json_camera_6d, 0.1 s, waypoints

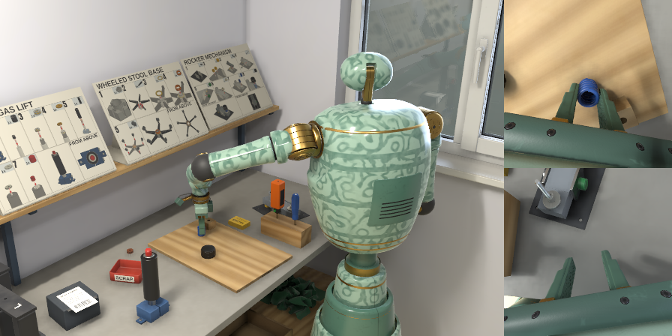R 313 123 2446, -47 72 51, 39 -36 85, 40. L -193 234 2321, 0 91 40, -13 -40 91, 28. Base. Camera 1164, 0 -92 -39
{"right": {"position": [0.313, 0.123, 2.446], "rotation": [-0.794, -0.598, 0.112, 0.389, -0.356, 0.850], "gripper": 0.040}, "left": {"position": [-0.193, 0.234, 2.321], "rotation": [-0.992, 0.051, -0.116, -0.127, -0.400, 0.908], "gripper": 0.028}, "base": [0.000, 0.000, 0.000]}

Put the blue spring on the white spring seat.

{"right": {"position": [0.313, 0.123, 2.447], "rotation": [-0.794, -0.598, 0.112, 0.389, -0.356, 0.850], "gripper": 0.040}, "left": {"position": [-0.190, 0.223, 2.317], "rotation": [-0.992, 0.051, -0.116, -0.127, -0.402, 0.907], "gripper": 0.020}, "base": [0.000, 0.000, -0.001]}
